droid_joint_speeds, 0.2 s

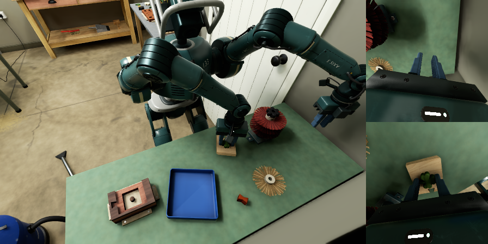R joints 132 -7 -127 101 -45 51 108, 355 58 35, 1 0 -100, -51 -86 0, 40. L joints 136 -12 135 89 41 68 107, 474 383 127, 0 0 -100, 42 91 0, 24. Torso joints 300. Base. Camera 656 -275 638, -60 27 -75, 41 91 0

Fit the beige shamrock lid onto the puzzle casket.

[0.13, 0.48, 0.14, 0.30, -0.12, 0.24, -0.66, 0.73, 0.00, 0.00, 0.00, 0.00, 0.00, 0.00, 0.00, 0.78, 0.000, 0.000, 0.000, 0.00]
